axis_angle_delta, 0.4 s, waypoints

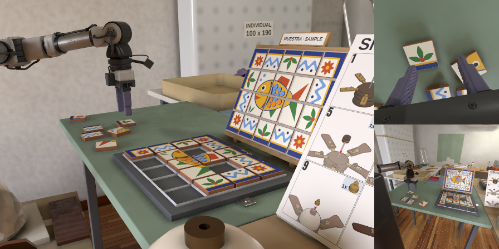R 663 9 56, 0 -1 -100, -21 -98 1, 60. Base. Camera 181 -928 285, 59 77 -26, 79 -62 -4

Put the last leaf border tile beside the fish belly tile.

position: 1.0 2.4 -0.6; rotation: 0.81 0.12 -0.58 0.9
base: 0.0 0.0 0.0
